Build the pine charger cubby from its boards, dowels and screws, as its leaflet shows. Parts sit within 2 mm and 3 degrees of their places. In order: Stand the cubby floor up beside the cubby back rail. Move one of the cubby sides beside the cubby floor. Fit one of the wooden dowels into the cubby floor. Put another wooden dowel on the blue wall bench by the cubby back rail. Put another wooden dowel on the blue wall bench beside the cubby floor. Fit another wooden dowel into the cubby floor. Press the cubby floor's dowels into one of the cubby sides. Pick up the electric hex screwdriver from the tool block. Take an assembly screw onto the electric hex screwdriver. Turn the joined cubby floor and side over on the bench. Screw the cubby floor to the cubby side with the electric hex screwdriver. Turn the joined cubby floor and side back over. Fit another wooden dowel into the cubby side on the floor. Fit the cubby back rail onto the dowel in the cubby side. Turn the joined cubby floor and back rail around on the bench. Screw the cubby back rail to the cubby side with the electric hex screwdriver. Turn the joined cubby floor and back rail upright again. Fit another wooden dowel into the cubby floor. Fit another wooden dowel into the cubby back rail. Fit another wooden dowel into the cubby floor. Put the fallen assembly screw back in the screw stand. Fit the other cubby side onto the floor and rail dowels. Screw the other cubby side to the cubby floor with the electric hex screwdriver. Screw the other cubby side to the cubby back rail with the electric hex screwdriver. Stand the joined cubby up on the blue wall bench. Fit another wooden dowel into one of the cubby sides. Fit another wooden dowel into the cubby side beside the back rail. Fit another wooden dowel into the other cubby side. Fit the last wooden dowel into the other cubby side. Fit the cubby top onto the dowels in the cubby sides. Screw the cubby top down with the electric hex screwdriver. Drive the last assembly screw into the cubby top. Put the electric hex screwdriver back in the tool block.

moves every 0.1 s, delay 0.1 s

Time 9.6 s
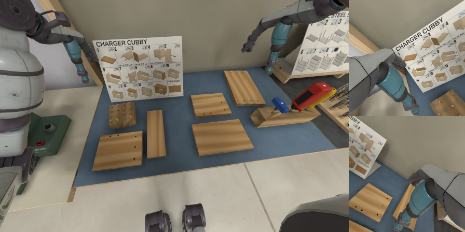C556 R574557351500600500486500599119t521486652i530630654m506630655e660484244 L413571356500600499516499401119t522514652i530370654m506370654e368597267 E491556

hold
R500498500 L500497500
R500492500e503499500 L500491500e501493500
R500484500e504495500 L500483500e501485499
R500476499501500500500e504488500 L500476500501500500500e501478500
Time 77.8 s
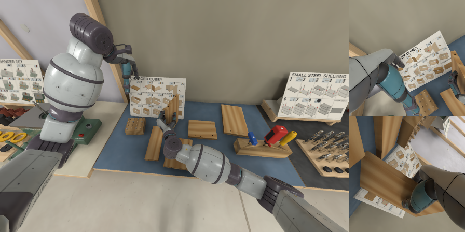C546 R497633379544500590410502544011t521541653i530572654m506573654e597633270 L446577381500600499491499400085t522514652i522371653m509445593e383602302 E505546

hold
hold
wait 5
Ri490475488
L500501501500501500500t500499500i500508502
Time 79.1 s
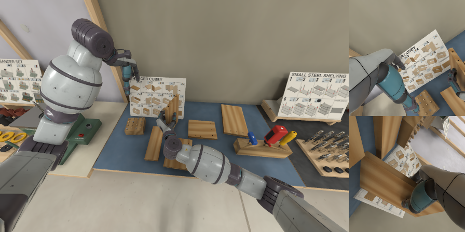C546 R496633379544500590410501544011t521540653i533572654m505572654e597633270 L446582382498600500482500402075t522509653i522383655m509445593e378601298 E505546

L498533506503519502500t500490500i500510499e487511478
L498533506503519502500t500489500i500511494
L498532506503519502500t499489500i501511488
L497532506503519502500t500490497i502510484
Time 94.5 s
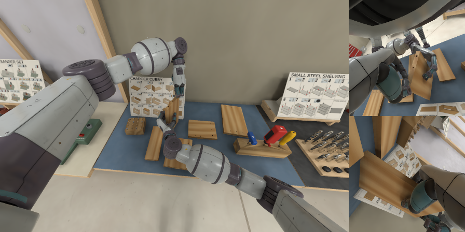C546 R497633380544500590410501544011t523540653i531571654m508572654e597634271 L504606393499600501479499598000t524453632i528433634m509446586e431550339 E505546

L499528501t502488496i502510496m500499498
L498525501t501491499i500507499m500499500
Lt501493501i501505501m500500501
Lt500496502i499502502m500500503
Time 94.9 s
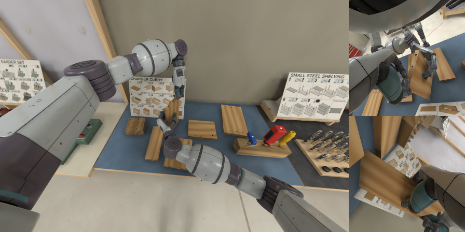C546 R497633380544500590410501544011t523540653i531572654m508572654e597634271 L504607393499600501480499598000t524454630i528432632m509445583e431551339 E505546

hold
Lm500500504
L498522501t501497501i500502502m500500502
L499507502t501498499i500501500m500500499
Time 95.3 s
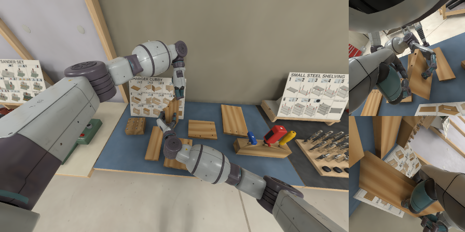C546 R497633380544500590410501544011t522540653i531572654m508572654e597634271 L504609393499600501480499598000t523455631i528432632m509446587e431551339 E505546

L499496501t501499498i500500499
L499482501t501500498i500499499
L500470500e498478501
L500476499t500501500i499498501m500500501e500479502
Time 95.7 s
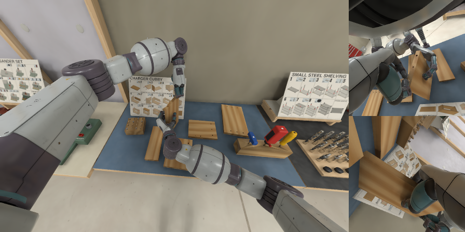C546 R496632379544500590410502544011t522540653i531571654m508572654e597633270 L503604392499600500480500598000t524455630i528432631m509446585e431550337 E505546

L500490500t500502502i499496502m500500503
Lt500502503i499495503m500501504
Lt500502503i499496503m500501504
Lt500502502i499497502m500501504
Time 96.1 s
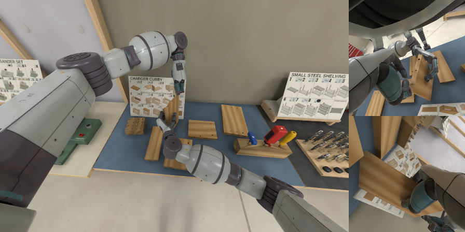C546 R496632379544500590410502544011t522540653i531571654m508572654e597633270 L503600392499600500479500598000t524457632i527428634m509446588e430545338 E505546

Lm500500503
L501501499
L501502499m500499502
hold
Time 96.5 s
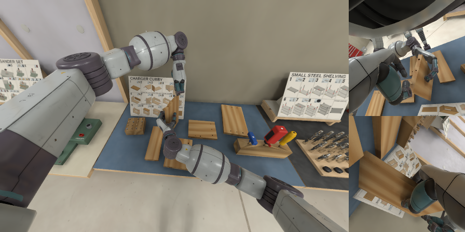C546 R496632379544500590410502544011t522540653i531571654m508572654e597633270 L503600392499600500480500598002t524458633i527425635m509446592e430545338 E505546

Rt502538483
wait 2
Lt500496500i500503500
Lt500495500i500505500
Lt500495500
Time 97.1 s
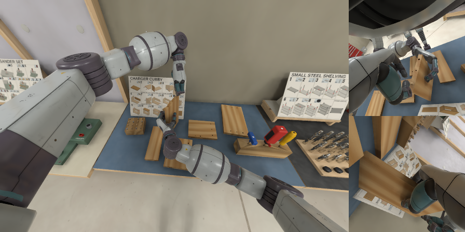C546 R496632379544500590410502544011t522540653i531571654m508572654e597633270 L503600392499600500479500598000t524457633i527427635m509446593e430545338 E505546

Lt500496500i500505500
Lt500497500i500505500
Lt500497500
L500502500t500496500i500503500
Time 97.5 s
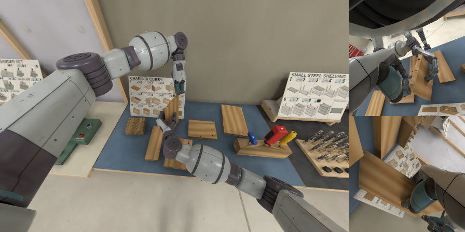C546 R496632379544500590410502544011t522540653i531571654m508572654e597633270 L503600392499600500479500598000t524452633i527433636m509446593e430545338 E505546

L500505500500501500500t501498499i501503499m500500499
L499507501t502491495i502510495m500500497
L499508501t501494496i501508496m500501496
L499508501t500498499i500502499m500500496
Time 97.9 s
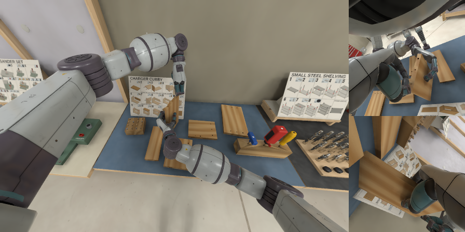C546 R496632379544500590410502544011t522540653i531571654m508572654e597633270 L503602392499600500480500598000t524450633i528435635m509446591e430546338 E505546

L499508500t500499499m500500496
L499508501t500499499i500501499m500500496
L499509501t500499499m500500496
L500512500
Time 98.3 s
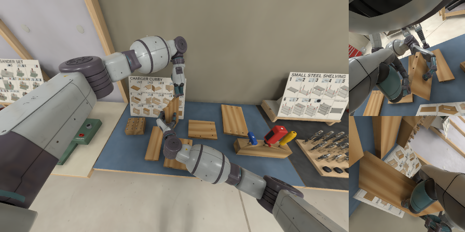C546 R496632379544500590410502544011t522540653i531571654m508572654e597633270 L503605392499600500480500598000t524451633i528435635m509446586e430548338 E505546

L500515500m500499499
L500520501t501495498i501504498m500500501
L499526502500500501500t502487494i502512494e501508500
L498528502t504479490i504519490m500500499
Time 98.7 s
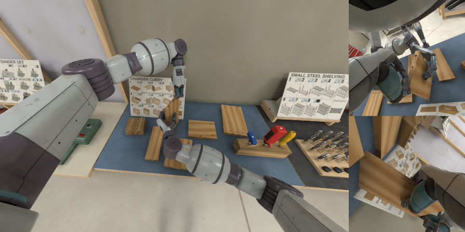C546 R497633380544500590410502544011t523540653i531572654m508572654e597634271 L503607393500600501480499598000t524451630i528435632m509446585e431550339 E505546

Lt504478490i503519490m500500497
Li502519491m500500496
Lt505478491m500500496
Lm500499497
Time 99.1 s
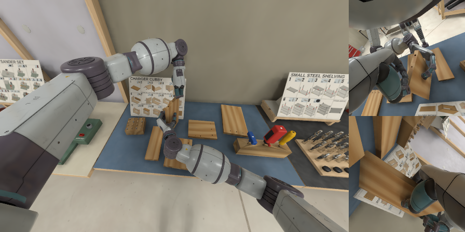C546 R497632380544500590410502544011t523540653i531572654m508572654e597633272 L503607393499600502481498598000t523450629i529436631m509446582e431548339 E505546

Lt501503505i498498505m499500512
Lt501501504i499499504
L498519502t501508504i498489504
L498505503t502509505i498487505
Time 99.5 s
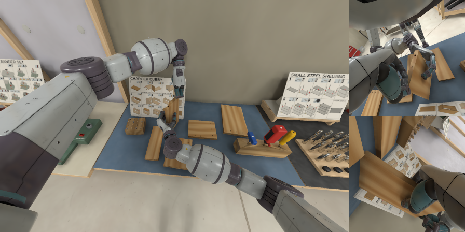C546 R497632380544500590410502544011t523540653i531572654m508572654e597633272 L503607393499600502481498598000t523451629i529436631m508446592e431548339 E505546

Rt503538484 L495493502499498499500t502510505
L488484502500494498500t501511506
L479487500501489498500t500508504e468494494
L471502499502484498500t500502501e456501490
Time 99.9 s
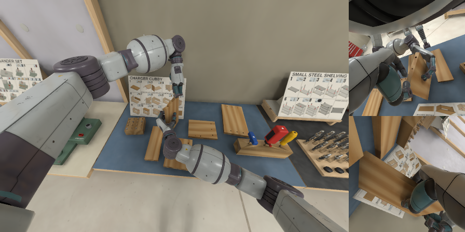C546 R496632379544500590410502544011t523540653i531571654m508572654e597633270 L500602392499600502475498597006t524461634i527424636m508446593e427547337 E505546

L466516500503481497500t500499499e449509487
L464523501503480497500e448514484
L464522501503480497500t500498499e449513481
L465521500503481496500e451513480
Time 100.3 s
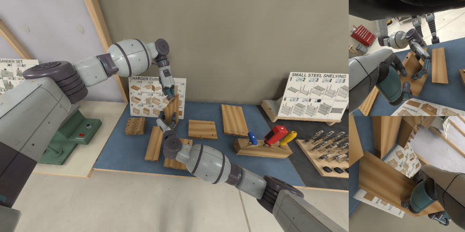C546 R496632379544500590410502544011t523540653i531571654m508572654e597633270 L487608392501600506451495587006t524461633i527423636m508446593e408550333 E505546

L465521499503481496500e453512478
L465522499503481497500e455512476
L465522500503480497500e457511475
L465523499503481497500e459511474
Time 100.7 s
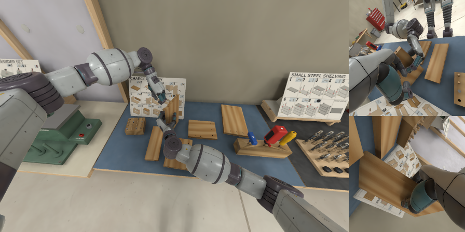C546 R496632379544500590410502544011t523540653i531571654m508572654e597633270 L473617392502599511429494570005t524460633i527423636m508446593e389554324 E505546

L465522500503481496500e460510472
L465521500503481496500e462509471
L465521499503481497500e464509470
L466521499503481497500e467507470
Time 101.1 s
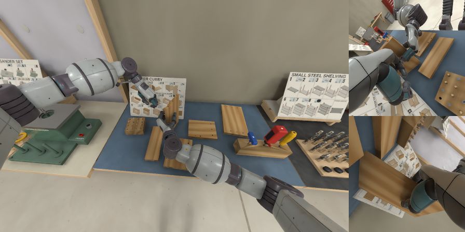C546 R496632379544500590410502544011t523540653i531571654m508572654e597633270 L458626392502599516412494548005t524460633i527423636m508446593e373558314 E505546

L466521500503481497500e469506470
L466521500503480497500e470506469
L466522499504480497500e472505470
L465521500504481497500
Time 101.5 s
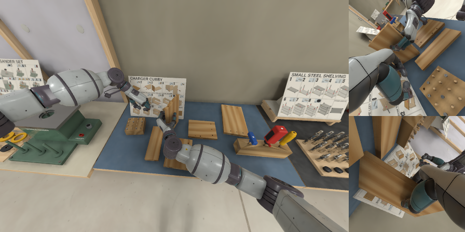C546 R496632379544500590410502544011t523540653i531571654m508572654e597633270 L444634393500598520402496521005t524460633i527423636m508446593e360561302 E505546

L465522500504481497500
L466523500504481497500
L473525500503485498500
L484528500502491499500e494506490
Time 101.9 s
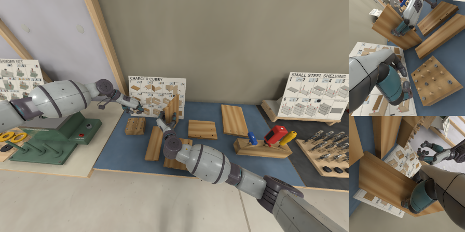C546 R497632379544500590410502544011t523540653i531571654m508572654e597633270 L430643393498597525400499494005t524460633i527423636m508446593e350563290 E505546

L495524500e499505497
L499514500
hold
hold
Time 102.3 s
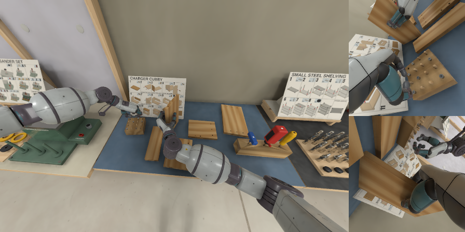C546 R496632379544500590410502544011t523540653i531571654m508572654e597633270 L428650393497597526401500489005t524460633i527423636m508446593e349565287 E505546

hold
hold
hold
L500500501
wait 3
L499506501500499500500
L498512501
L498514501
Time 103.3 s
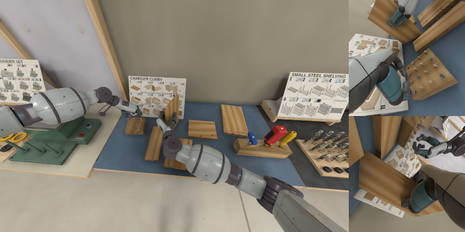C546 R496632379544500590410502544011t523540653i531571654m508572654e597633270 L427651393497597526401500488005t524460633i527423636m508446593e349565288 E505546

L499511500499500500500
L500507500
hold
L500502500500500500500
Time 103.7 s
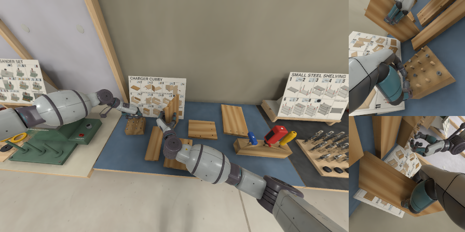C546 R496632379544500590410502544011t523540653i531571654m508572654e597633270 L427655393497597525401500488005t524460633i527424635m508446593e350567288 E505546

Li499499500
Rt504538484 Lt500499500i500501500
Lt500496500i500504500
Lt500495500
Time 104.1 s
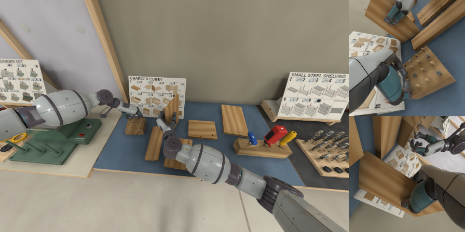C546 R497632379544500590410502544011t523540653i531571654m508572654e597633270 L427655393497597525401500488004t524460633i527424635m508446593e350567288 E505546

Li500504501
Lt500497500i501504501
Lt500497500i501504501
Lt500497500i501505500
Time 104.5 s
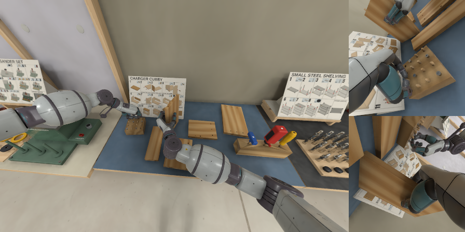C546 R496632379544500590410502544011t523540653i531571654m508572654e597633270 L427655393497597525401500488000t524455633i527430635m508446593e350567288 E505546

Lt500496500i500504500
Lt500500499i500501499
Lt500498498i500502498m500500497
Lm501500496
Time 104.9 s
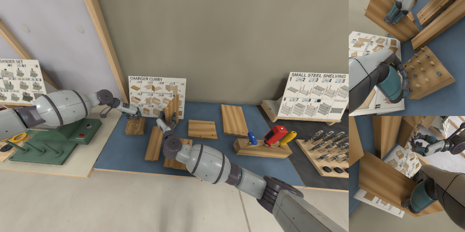C546 R496632379544500590410502544011t523540653i531571654m508572654e597633271 L427655393497597525401500488000t524454633i528432636m508446593e350567288 E505546

Lt501496499i501504499
Lt501495499i501504499m500500496
Lt501495498i501505498m500500496
L500500500t501494497m500500496
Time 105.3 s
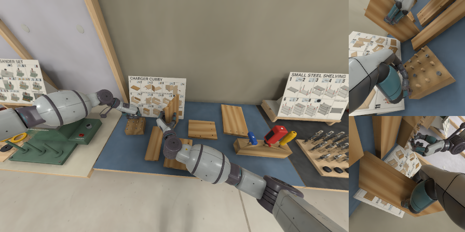C546 R496632379544500590410502544011t523540653i531571654m508572654e597633271 L427655393497597525401500488000t524454633i528432636m509446588e350567288 E505546

L500496500i501506497m500500496
L500489500t501493497m500500496
L500480501i501507496m500500496
L503474499m500500496
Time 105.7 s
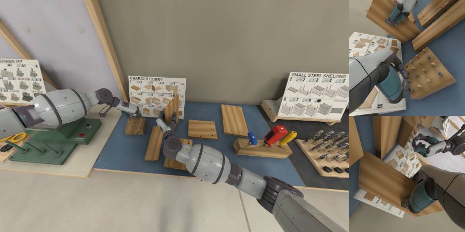C546 R496632379544500590410502544011t523540653i531571654m508572654e597633270 L427652393497597525401500488000t524453633i528432636m509445583e349566287 E505546

L516467495e496485499
L530463490500499500500t501493496m500499498e498481503
L541461486500498500500t501492496
L544463485i502508496m500499499
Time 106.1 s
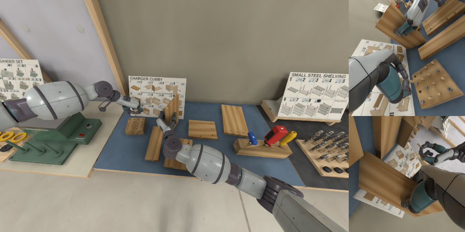C546 R497632379544500590410502544011t523540653i531571654m508572654e597633270 L435638390497597526401500487000t524453633i528432636m509445579e348561287 E505546

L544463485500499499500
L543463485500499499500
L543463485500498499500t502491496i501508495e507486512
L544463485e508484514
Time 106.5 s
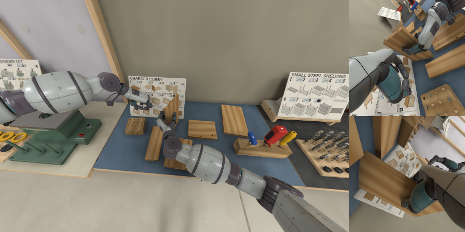C546 R497632379544500590410502544011t523540653i531571654m508572654e597633270 L453623384496596526401500485000t524453633i529433636m509444579e349556290 E505546

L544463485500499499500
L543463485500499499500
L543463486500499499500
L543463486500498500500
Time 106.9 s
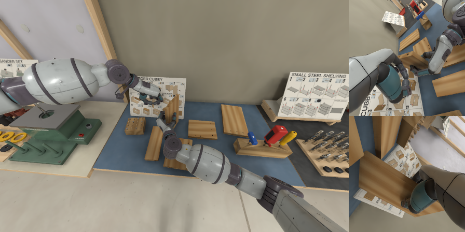C546 R496632379544500590410502544011t523540653i531571654m508572654e597633270 L471607378497596526402501483000t524453634i528432636m509444579e354550297 E505546

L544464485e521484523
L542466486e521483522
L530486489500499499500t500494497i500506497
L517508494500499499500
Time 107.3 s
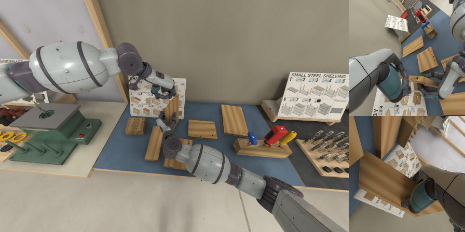C546 R496632379544500590410502544011t523540653i531571654m508572654e597633271 L488593372496596527402501481000t525450632i529435634m509444579e361544306 E505546

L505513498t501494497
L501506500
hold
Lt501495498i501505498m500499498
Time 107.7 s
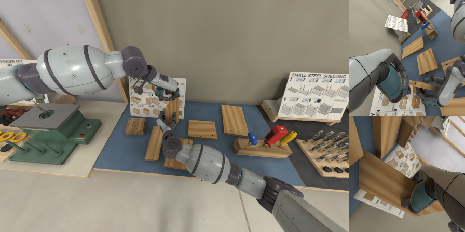C546 R497632379544500590410502544011t523540653i531571654m508572654e597633270 L491597371496596527402502480000t524450632i528435634m509444579e364545308 E505546

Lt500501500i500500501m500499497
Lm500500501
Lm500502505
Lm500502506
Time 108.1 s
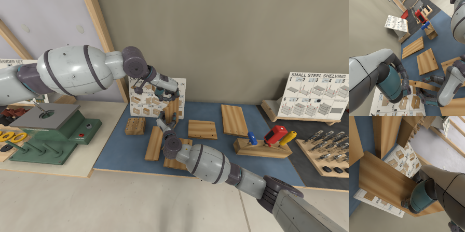C546 R496632379544500590410502544011t523540653i531571654m508572654e597633270 L491597371496596527402502480000t524452633i528435635m509444578e364546308 E505546

Lm500501505
L492501503t500500499i500498500m500500504
L482501506500501500500t500504500i499493500m500500506
L470512509t500508500i499489500m500500508
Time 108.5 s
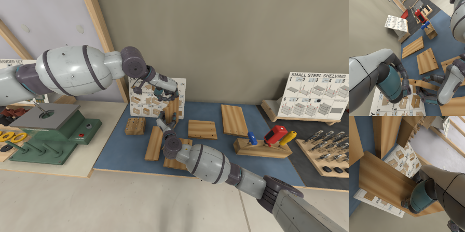C546 R496632379544500590410502544011t523540653i531571654m508572654e597633270 L488597371496596527402501480000t524452633i528434635m509445584e363546307 E505546

L463526510500502500500t500508501i499490500m500500507e482508481
Rt505539483m499484491 L459537512499502501500m500500505e481511479
L459539512t500502500i499498500e483512480
L460539512500502500500e485512481
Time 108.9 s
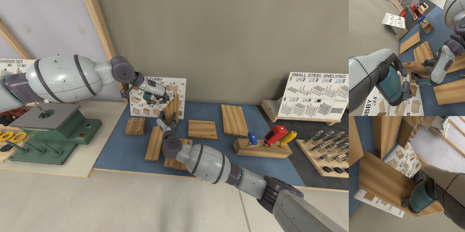C546 R497632380544500590410502544011t523540653i531571654m507572653e597633271 L474607375496596526401501483006t524460633i527423635m509446593e356549300 E505546

L459540511
L459537512500502500500
L460539511
L460539512500502501500
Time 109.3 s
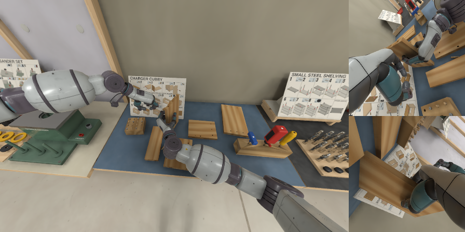C546 R497632379544500590410502544011t523540653i531571654m507572653e597633270 L457623380497596526401501485006t524461633i526423635m509446593e350554292 E505546

L459539512e494510489
L460538512500501501500e495509490
L462538511500501501500e497510493
L473537507
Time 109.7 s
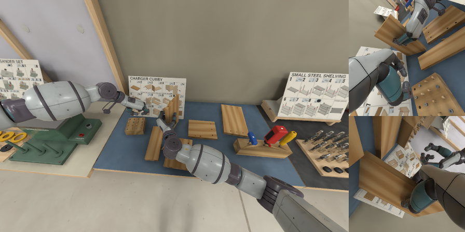C546 R497632379544500590410502544011t523540653i531571654m507572653e597633271 L441639385497597526401500488006t524461633i526423635m509446593e347559287 E505546

L486533504
L497521501
L500509500
L501501500500500500500
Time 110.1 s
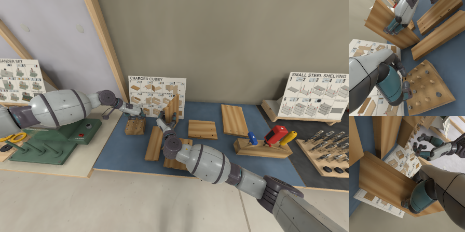C546 R497632379544500590410502544011t523540653i531571654m507572653e597633270 L435650386497597526401500488006t524461633i526423635m509446593e348563286 E505546

hold
hold
L499506500
L498511500500501500500
L499513500
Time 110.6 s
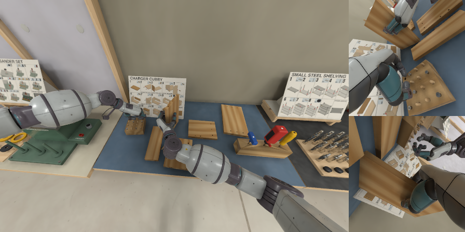C546 R497632379544500590410502544011t523540653i531571654m507572653e597633270 L435651386497597526401500488006t524461633i526423635m509446593e348564286 E505546

L499510501
L499506500
hold
Li500500501
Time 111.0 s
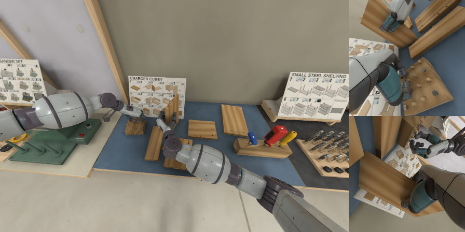C546 R497632379544500590410502544011t523540653i531571654m507572653e597633270 L435654386498597526401500489006t524461633i526423635m509446593e348566286 E505546

L500503500
Lt500497500i500501501
Lt500495501i500504501
hold
Lt500496500i500504500
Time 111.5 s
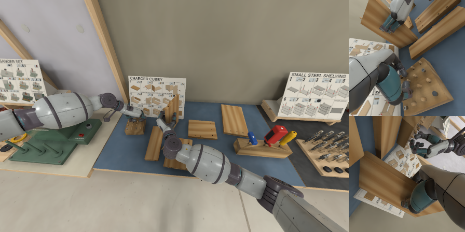C546 R497632379544500590410502544011t523540653i531571654m507572653e597633271 L435654386498597526401501489003t524458633i527425635m509446593e348566287 E505546

Lt500497500i500505500
Lt500497499i500505500
Lt500497500
Lt500496500i500504500
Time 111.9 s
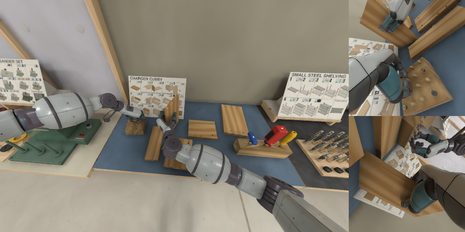C546 R497632379544500590410502544011t523540653i531571654m507572653e597633270 L435655386497597526401500489000t524454633i527431635m509446593e349566286 E505546

Lt501499499i501502499m500500499
Lt501496497i501505497m500500496
Lt502493495i502507495
Li501506496m500500496
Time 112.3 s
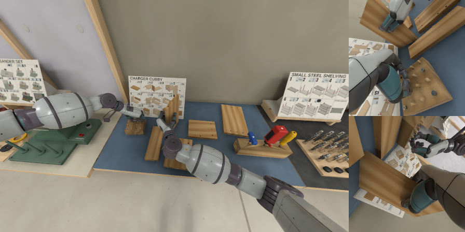C546 R497632379544500590410502544011t523540653i531571654m507572653e597633270 L435655386497597526401500489000t524454633i528432635m509446592e348566286 E505546

Lt501491496i501507496m500500496
Lm500500496
Lm500500496
L500495500m500500496
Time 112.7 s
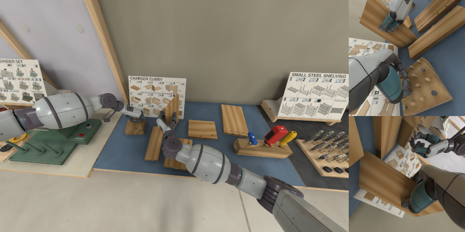C546 R497632379544500590410502544011t523540653i531571654m507572653e597633270 L435655386497597526401500489000t524454633i528432635m509446586e349566286 E505546

L500489500
L500482501t502492496m500500496e498490500
L501478500
L512469498
